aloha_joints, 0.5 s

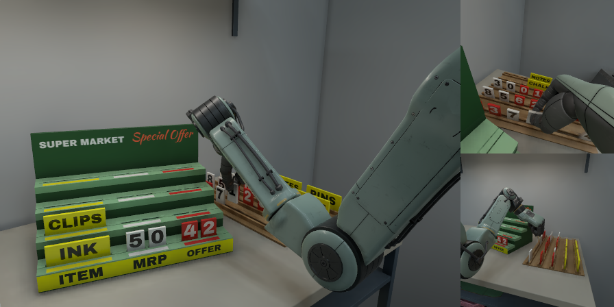R joints -24 20 105 -44 -105 89, 652 87 86, 39 6 -92, 22 -98 3, 0, tips 20 45 148, 22 65 150, 8 52 83, -13 48 74. Torso joints 633. Base. Camera -169 424 416, 90 -35 -27, -36 -93 3
[-0.410, 0.356, 1.831, -0.772, -1.833, 1.547, 0.00, 0.020, 0.045, 0.148, 0.022, 0.065, 0.150, 0.008, 0.052, 0.083, -0.013, 0.048, 0.074, 0.633, 0.000, 0.000, 0.000]

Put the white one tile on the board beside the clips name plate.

[-0.477, 0.352, 2.105, -0.692, -1.880, 1.197, 0.00, 0.021, 0.059, 0.143, 0.024, 0.051, 0.144, 0.008, 0.053, 0.077, -0.013, 0.050, 0.068, 0.633, 0.000, 0.000, 0.000]
